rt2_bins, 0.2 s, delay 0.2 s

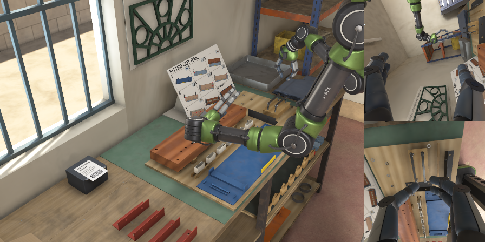R 510 -425 218, 0 0 -100, -100 0 0, 21, tips 0 -20 145, 12 19 147, -12 19 147. L 518 76 296, -9 -97 23, 43 -25 -87, 126, tips 0 79 143, 12 -78 145, -12 -78 145. Base. Camera -137 1187 1033, 53 -66 -54, -79 -62 -2

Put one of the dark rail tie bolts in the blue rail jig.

0 128 128 114 128 128 128 212 128 128 128 128 128 128 128 128 128 128 128 114 128 128 128 0 128 128 128 128 128 128 128 128 128 128 128 128
